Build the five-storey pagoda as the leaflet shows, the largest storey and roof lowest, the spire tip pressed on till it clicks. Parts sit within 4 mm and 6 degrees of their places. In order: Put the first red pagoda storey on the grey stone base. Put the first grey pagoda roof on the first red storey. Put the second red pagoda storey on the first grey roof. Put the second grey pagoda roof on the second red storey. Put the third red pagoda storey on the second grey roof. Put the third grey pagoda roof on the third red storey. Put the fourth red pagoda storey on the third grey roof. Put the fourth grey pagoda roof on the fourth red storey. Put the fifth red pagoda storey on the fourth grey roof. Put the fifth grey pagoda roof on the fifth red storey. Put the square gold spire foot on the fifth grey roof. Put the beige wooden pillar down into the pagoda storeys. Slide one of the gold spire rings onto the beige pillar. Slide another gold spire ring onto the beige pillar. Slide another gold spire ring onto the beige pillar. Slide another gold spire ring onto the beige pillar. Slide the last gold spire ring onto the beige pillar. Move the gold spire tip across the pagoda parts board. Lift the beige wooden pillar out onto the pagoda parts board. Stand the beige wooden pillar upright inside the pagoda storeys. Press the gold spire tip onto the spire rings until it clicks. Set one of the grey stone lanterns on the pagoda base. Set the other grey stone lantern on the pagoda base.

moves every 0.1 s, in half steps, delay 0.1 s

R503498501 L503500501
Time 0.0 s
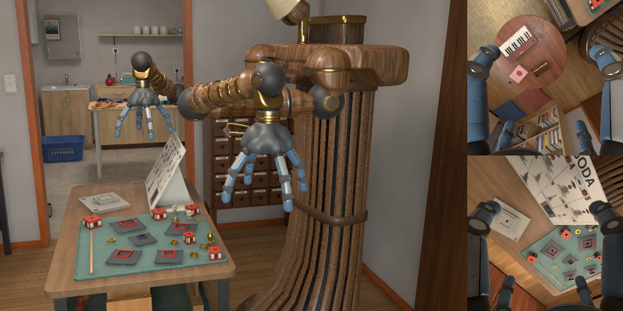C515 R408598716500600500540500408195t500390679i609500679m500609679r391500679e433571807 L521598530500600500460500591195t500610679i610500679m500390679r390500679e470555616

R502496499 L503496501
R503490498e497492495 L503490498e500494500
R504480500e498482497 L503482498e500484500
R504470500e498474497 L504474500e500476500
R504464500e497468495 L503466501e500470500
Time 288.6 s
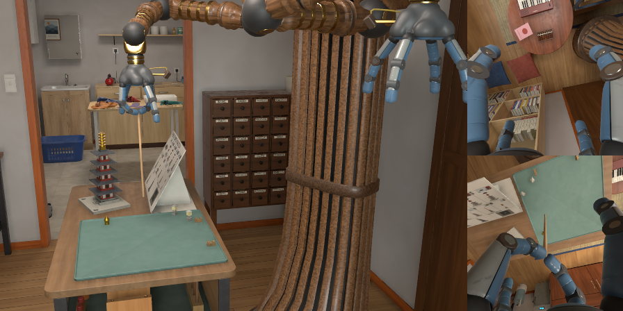C515 R414576663500600501427501431002t500489662i616500677m500511662r384500677e421477763 L598530502500600500428500569195t500610679i610500679m500390679r390500679e517487562

R498578501
R497572502
R498564501e493538493
R498554501e495528489
R497544502e496524490
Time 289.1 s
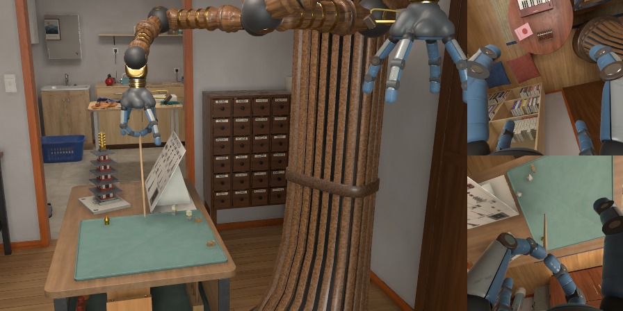C515 R414593663500600500428500431002t500489662i616500677m500511662r384500677e420487761 L598530502500600500428500569195t500610679i610500679m500390679r390500679e517487562

R498532501e498516497
R498522501
R496514500t500507494m499490493
hold
R498504501
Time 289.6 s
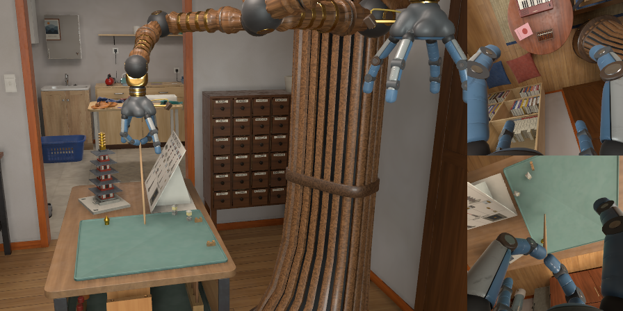C515 R414599663500600500428500431001t500489662i616500677m500511662r384500677e420492760 L598530502500600500428500569195t500610679i610500679m500390679r390500679e517487562

hold
hold
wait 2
R498500501
hold
hold
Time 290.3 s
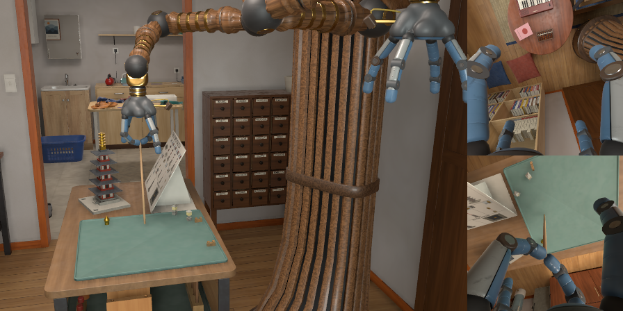C515 R414599663500600500427500431001t500490662i616500677m500511662r384500677e420492760 L598530502500600500428500569195t500610679i610500679m500390679r390500679e517487562

hold
Rt500507495i504500498m500490493r497500498
Ri505500497
Ri506500497
Ri506500497r496500497
Ri506500497r496500497
Rr495500497
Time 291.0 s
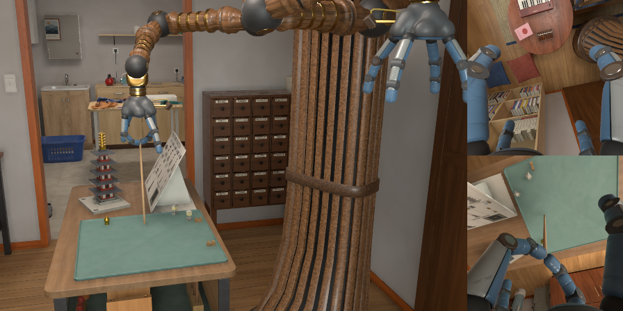C515 R414599663500600500427500431001t500490662i623500673m500511662r380500675e420492760 L598530502500600500428500569195t500610679i610500679m500390679r390500679e517487562

Ri503500498r493500496
Ri503500498r493500496
hold
hold
R501508497501500502500
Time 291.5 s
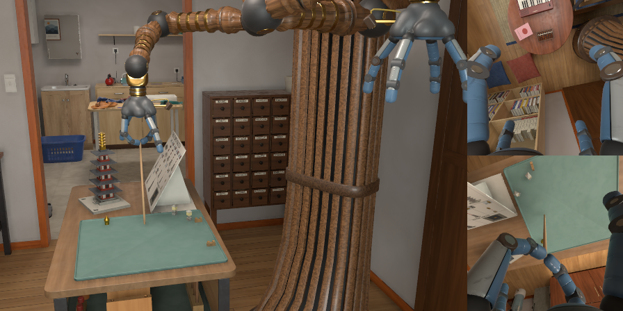C515 R414599663500600500427500431001t500490662i627500670m500511662r372500670e420492760 L598530502500600500428500569195t500610679i610500679m500390679r390500679e517487562

R506514491502500503500
R515514483506500506500
R523510473510500508500
R532508464512500511500
R537508458514500515500e468498404
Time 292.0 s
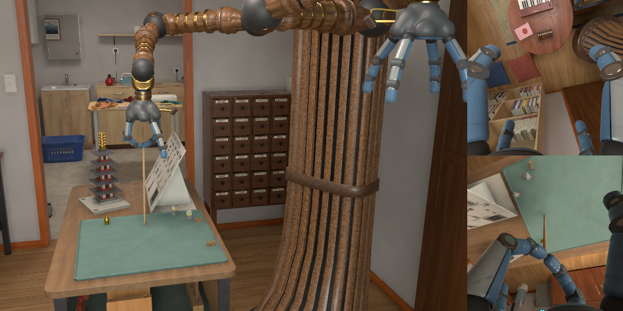C515 R420602658493600507427500431001t500490662i628500670m500511662r372500669e415493749 L598530502500600500428500569195t500610679i610500679m500390679r390500679e517487562

R541512453517500515500e468504385
R543516452518500517500e474514375
R545520451518500517500e480516366
R544522454518500517500
R545524455518498514500
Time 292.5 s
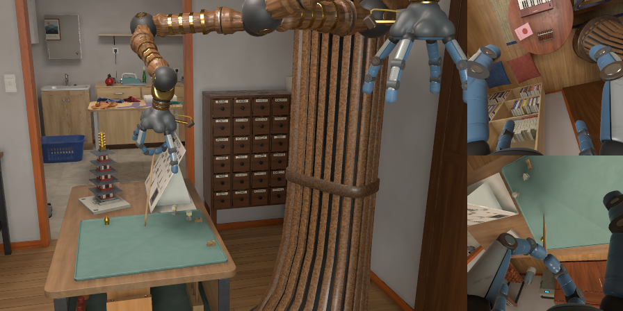C515 R430605646479595521427499431001t500490662i628500670m500511662r372500669e410495724 L598530502500600500428500569195t500610679i610500679m500390679r390500679e517488563

R544528454516498514500
R542532455512500511500
R542534457506500506500e519536406
R541536460e521534421
R541540460
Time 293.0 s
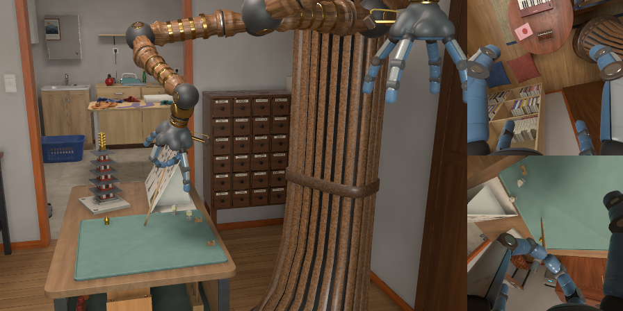C515 R442613633470590532428500431001t500490662i628500670m500511662r372500669e412505693 L598530501500600500428500569195t500610679i610500679m500390679r390500679e517487563

R539542461494500494500
R536542463490500492500
R533546465488500489500
R531548466485500488500e513534487
R532550468485498488500e514536489
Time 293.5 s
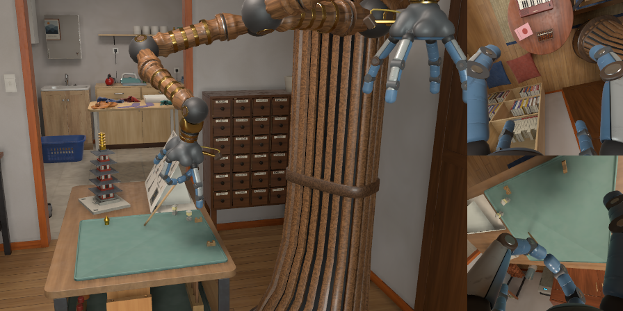C515 R453625622476593526427500431001t500490662i628500670m500511662r372500669e416516684 L598530502500600500428500569195t500610679i610500679m500390679r390500679e517488563

R531552471488498489500e515542493
R528556473488500489500e515544498
R526558474485500488500e515542502
R525558475485500488500e517542504
R521560477486500490500e518544505
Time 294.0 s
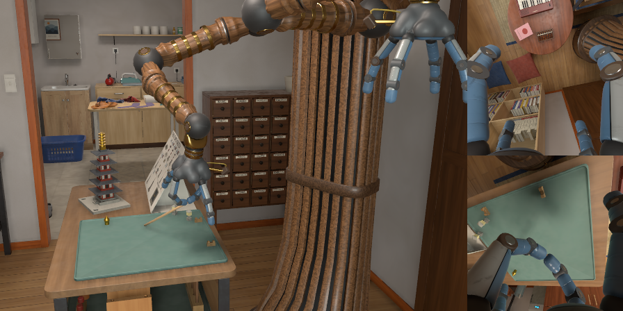C515 R462640613486598516428500431001t500490662i628500670m500511663r372500669e420527683 L598530502500600500428500569195t500610679i610500679m500390679r390500679e517487563

R519564481486500490500e517544508
R518564484485500488500e516544511
R515564486486500490500e517542513
R511566488488500489500e521542511
R510568489489500490500e523542507
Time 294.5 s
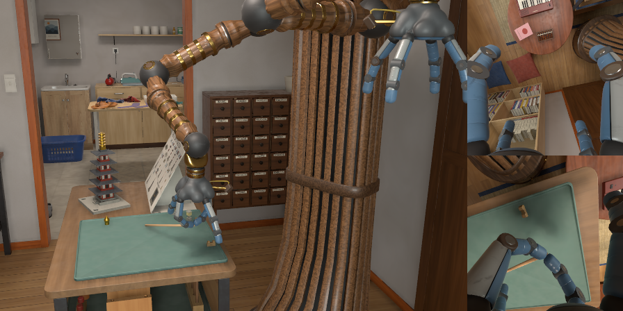C515 R467657608496600505427500431001t500490662i628500670m500511663r372500669e425539685 L598530502500600500428500569195t500610679i610500679m500390679r390500679e517488563

R509568492491500494500e524542501
R507564493e525538494
R504558495496500498500e524532490
R503548498
R500536500
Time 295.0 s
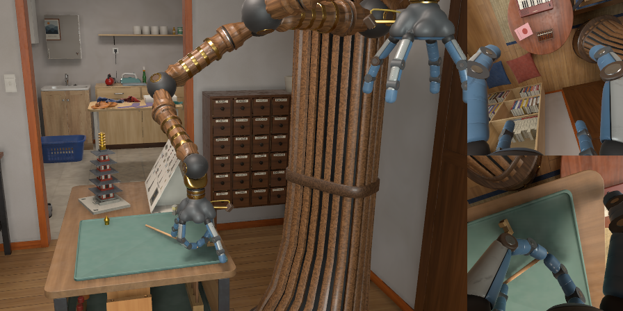C515 R470675605500600501427501431001t500490662i628500670m500511663r371500669e431549686 L598530502500600500428500569195t500610679i610500679m500390679r390500679e517488563

R500526500i503500497r495500496
R498518501
Ri504500497r495500496
Ri506500496r494499496
R500506504496500498500i506500496r495499496
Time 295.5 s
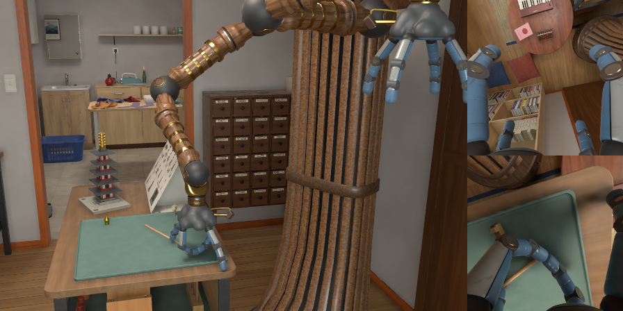C515 R470679604499600501428500431000t500493659i631500667m500507660r363501663e434553684 L598530502500600500428500569195t500610679i610500679m500390679r390500679e517487563

Ri505500496r496498497
Ri505500496
R499504503i504500496r500499500
Rr501500501
Rt500496503i505500497m500502501r498501500
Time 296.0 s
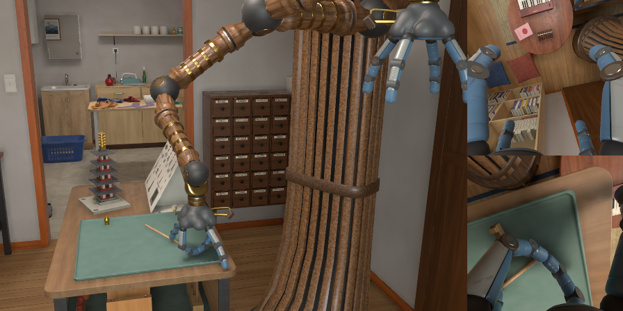C515 R470679604500600500428500431000t500493659i639500661m500507660r359499660e434553685 L598530502500600500428500569195t500610679i610500679m500390679r390500679e517487563

Rt500489504i508500496m500510503r491501494
Rt500488504m500512503r494501496
Rt500488504r499500500
Rt500490504
Rt500496502
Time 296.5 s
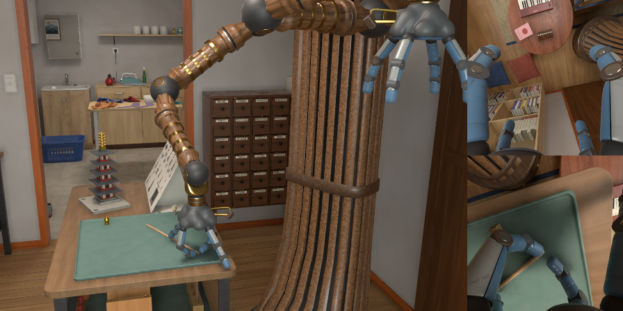C515 R470680605500600500428500431021t500479663i646500657m500519663r354500657e434553685 L598530502500600500428500569195t500610679i610500679m500390679r390500679e517488563

Rt500501500
R498490501
R498476504
R487470513t500501500e483478506
R475470525
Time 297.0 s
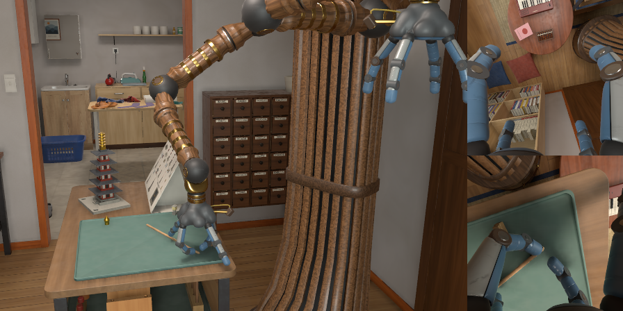C515 R469676606500600500428500431020t500480663i646500657m500520663r354500657e431550687 L598530502500600500428500569195t500610679i610500679m500390679r390500679e517487563

R457476544
R441484563e469472555
R428486573e467464563
R427486579e470464569
R425486580e474462568
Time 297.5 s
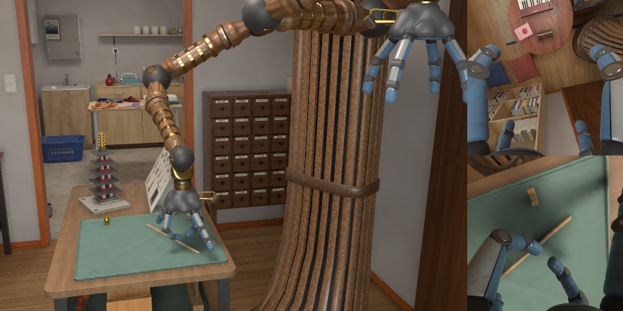C515 R455670620500600499428499431020t500480663i646500657m500520663r354500657e424544700 L598530502500600500428500569195t500610679i610500679m500390679r390500679e517488563

R424488578e479462568
R424488578e480460567
R424488578e485462566
R424488578e499482581
R426488575e507490583
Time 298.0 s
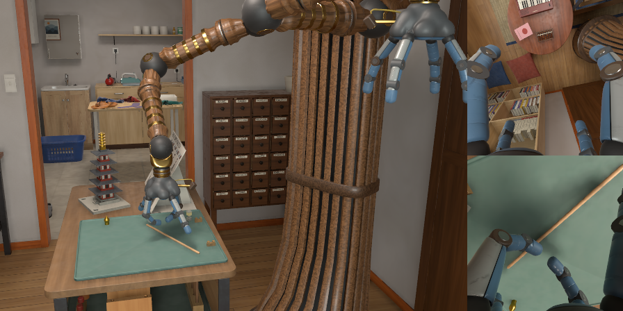C515 R434666642500600499428499431020t500480663i646500657m500520663r354500657e418533721 L598530502500600500428500569195t500610679i610500679m500390679r390500679e517488563

R435490569
R441490561e505484553
R453496549e516506551
R461500539e516510540
R472506527
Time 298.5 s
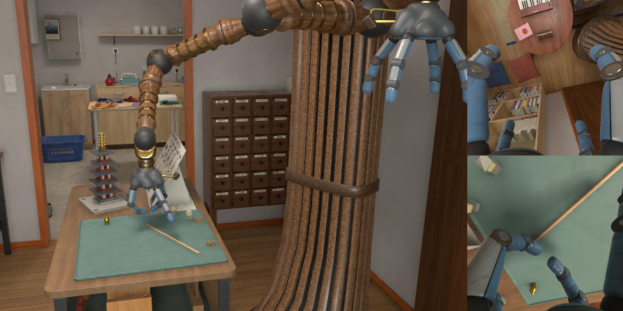C515 R419664658500600499428500431020t500480663i646500657m500520663r354500657e421530740 L598530502500600500428500569195t500610679i610500679m500390679r390500679e517487563

R482508516
R491508508
hold
hold
R501514502
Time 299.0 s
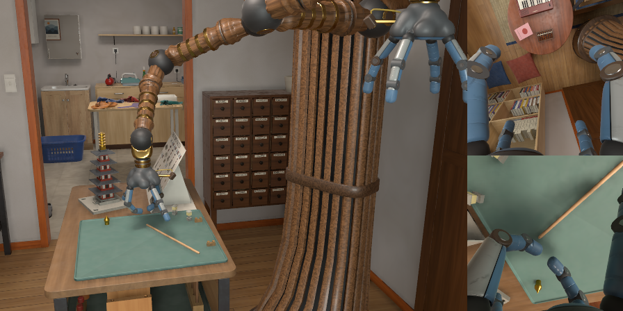C515 R416664662500600500428500431020t500480663i646500658m500520663r354500657e422531744 L598530502500600500428500569195t500610679i610500679m500390679r390500679e517487562

R505528504500502500500
R509544506
R511552510500502500500e522546501
R505550508e530554507
R502542503e526546500
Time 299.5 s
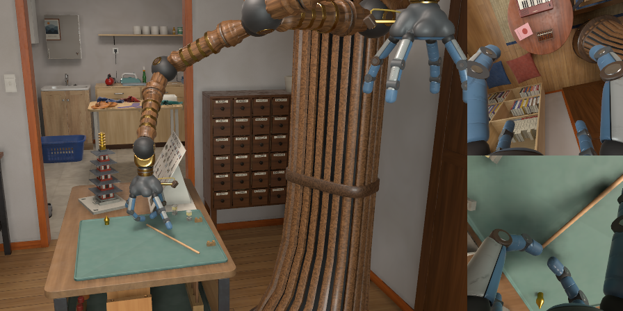C515 R418674663500600500427500432020t500480663i646500658m500520663r354500657e425537744 L598530502500600500428500569195t500610679i610500679m500390679r390500679e517488563

R499532503
R498522501
hold
hold
Ri502500498
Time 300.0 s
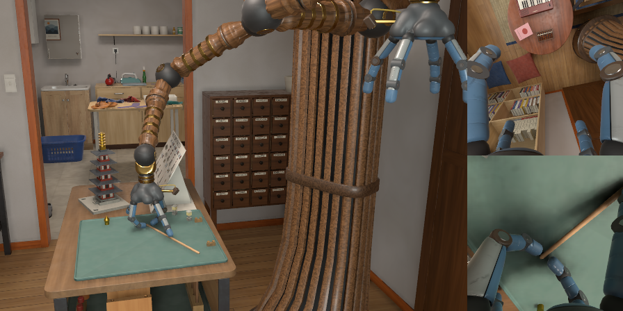C515 R418680663500600500427500432020t500480663i646500657m500520663r354500657e429544743 L598530502500600500428500569195t500610679i610500679m500390679r390500679e517487563

R498504501i500499500
hold
Rt500505500i499500501m500494500
hold
Rt500505500m500494500
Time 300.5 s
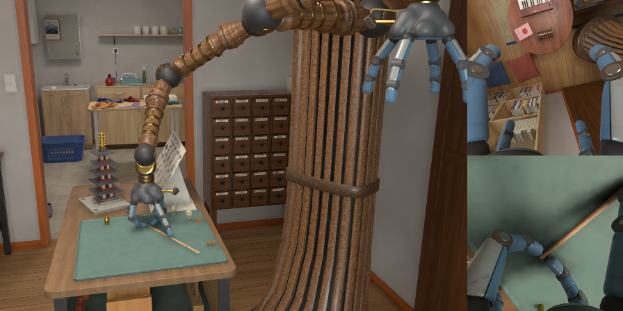C515 R418680663500600500427500432015t500483663i647500657m500517664r354500657e429544743 L598530502500600500428500569195t500610679i610500679m500390679r390500679e517487563

Rt500505499m500494499
Rt500505500m500494500
Rt500505500m500494500
Rt500502500m500499499
Rt500503497i498500501m500494495r502500502
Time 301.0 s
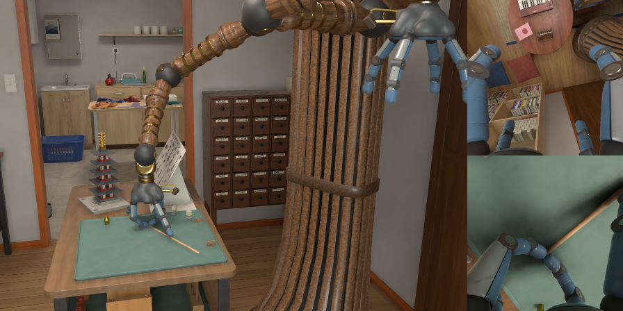C515 R418680663500600500427500432001t500489664i646500657m500510664r354500657e429544743 L598530502500600500428500569195t500610679i610500679m500390679r390500679e517487563

Ri497500503r505500504
Rt500504497i496500503m500493496r506500505
Ri493500506r506500505
Ri494500505
R498500501i493500506m501493495r504500503
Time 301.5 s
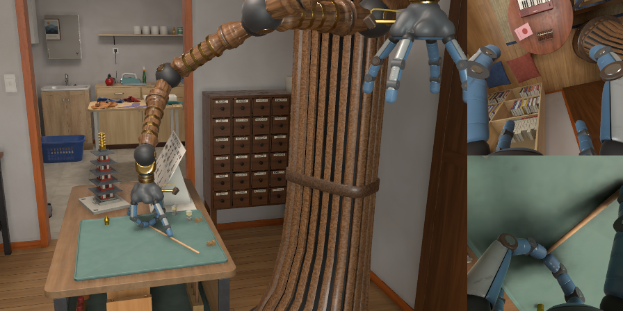C515 R418680663500600499427500432001t500489663i644500660m499510663r360500662e429544744 L598530502500600500428500569195t500610679i610500679m500390679r390500679e517487563

R498494501t500505496m501492494r505500504
R497486499
R499476498t500507495m501491493r505500504
R502460496i496500503m500490492
R505440492e482464509
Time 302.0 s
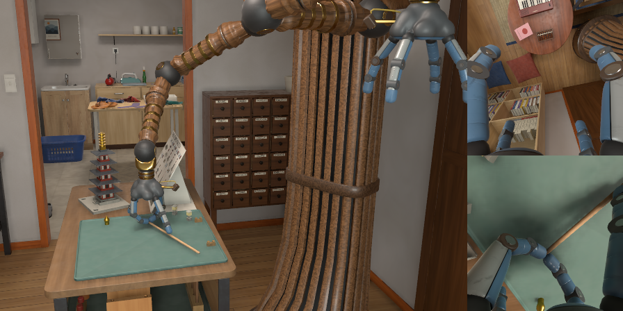C515 R419675663500600500426500432000t500490663i638500664m500510663r365500667e429542745 L598530502500600500428500569195t500610679i610500679m500390679r390500679e517488563

R507424489t500508493i497500502m501488491e479456508
R512414485i496500503r501500501e480452510
R515414483t500509493i495500503m501487490e481454507
R516422480t500509492m500486489r501500500e482460502
R514436482t500510492i496500503r499500499
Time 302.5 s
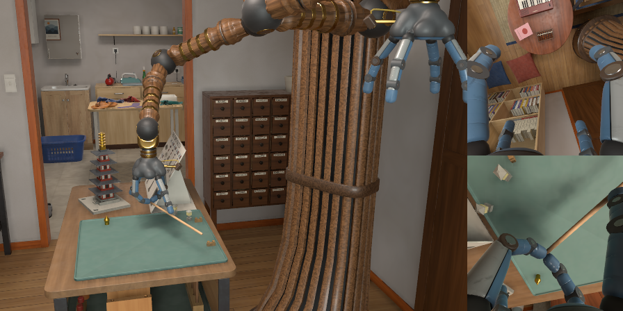C515 R423650659499600500427499432000t500490663i632500668m500510663r368500669e423529749 L598530502500600500428500569195t500610679i610500679m500390679r390500679e517488562

R511450484t500510491i494500503m501485488r500500499
R510464489t500511491m501484487r504500503
R505476492t500511490i496500502m501483486r506500504
R504488495t500512490i496500503r506500504
Ri495500503m501482485r503500502
